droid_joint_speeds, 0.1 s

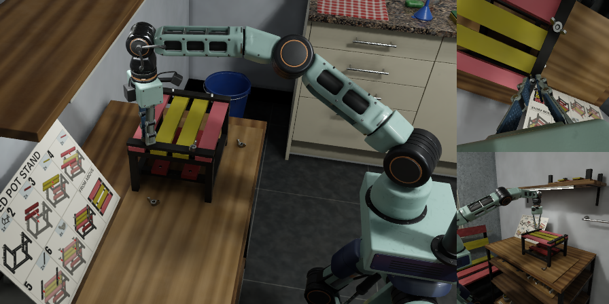R joints 24 60 49 44 139 -88 150, 686 -82 221, -1 -1 -100, -61 79 0, 17. Torso joints 377. Base. Camera 344 955 1064, 9 -77 -64, -99 -16 5

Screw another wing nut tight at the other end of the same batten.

[0.00, -0.02, -0.02, 0.04, 0.01, 0.04, 0.21, 0.79, -0.001, 0.000, 0.000, 0.00]
